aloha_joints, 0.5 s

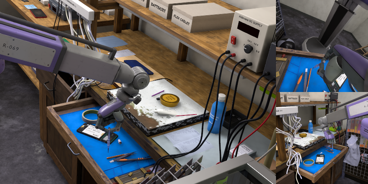R joints -32 70 176 -2 -103 -163, 501 248 105, 15 -16 -98, -94 -34 -9, 0, tips 18 39 104, 19 55 104, 7 32 70, -8 29 64, -17 31 57. Torso joints 698. Camera 773 -900 934, -14 87 -48, 97 21 10
[-0.565, 1.218, 0.176, -0.039, -1.800, -2.846, 0.00, 0.018, 0.039, 0.104, 0.019, 0.055, 0.104, 0.007, 0.032, 0.070, -0.008, 0.029, 0.064, -0.017, 0.031, 0.057, 0.698]

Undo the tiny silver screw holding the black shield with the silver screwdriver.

[-0.484, 1.207, 0.183, -0.088, -1.787, -2.835, 0.00, 0.022, 0.057, 0.090, 0.022, 0.041, 0.095, 0.007, 0.032, 0.070, -0.009, 0.029, 0.062, -0.016, 0.031, 0.057, 0.698]
